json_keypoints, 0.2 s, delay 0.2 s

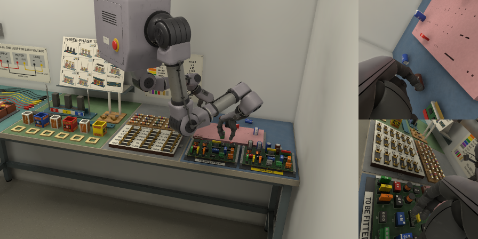R 385 -172 112, -1 0 -100, -12 99 1, 37, tips 15 20 124, 23 73 125, 5 73 125, -11 40 66, -27 38 60. L 592 215 42, 29 18 -94, -61 79 -4, 36, tips 15 -11 124, 24 -81 126, 5 -44 74, -11 -40 66, -27 -37 60. Base. Camera -618 -1195 844, 53 74 -42, 82 -57 3
{"right": {"points": [386.7, -172.7, 231.8, 388.8, -200.6, 111.7, 382.0, -143.8, 112.0], "thumb": [14.7, 20.4, 124.1], "index": [22.8, 72.7, 125.4], "middle": [5.0, 72.6, 124.9], "ring": [-11.3, 39.7, 65.6], "little": [-27.1, 37.9, 59.7]}, "left": {"points": [557.5, 193.2, 155.3, 574.8, 237.1, 41.4, 609.2, 192.6, 43.4], "thumb": [14.7, -11.2, 124.4], "index": [23.6, -81.3, 125.7], "middle": [5.0, -43.6, 74.4], "ring": [-11.3, -40.1, 66.0], "little": [-27.0, -37.5, 59.7]}, "base": [0.0, 0.0, 0.000]}

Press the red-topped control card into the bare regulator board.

{"right": {"points": [386.5, -172.8, 231.8, 388.6, -200.7, 111.6, 381.8, -143.9, 111.9], "thumb": [14.6, 19.8, 124.1], "index": [22.9, 72.6, 125.5], "middle": [5.0, 72.5, 124.9], "ring": [-11.5, 39.6, 65.6], "little": [-27.2, 38.1, 59.3]}, "left": {"points": [565.4, 193.6, 147.7, 582.9, 241.1, 35.2, 621.7, 199.6, 38.1], "thumb": [14.5, -11.5, 124.4], "index": [23.8, -81.4, 125.7], "middle": [5.0, -43.4, 74.9], "ring": [-11.3, -39.4, 66.0], "little": [-27.1, -36.8, 59.7]}}
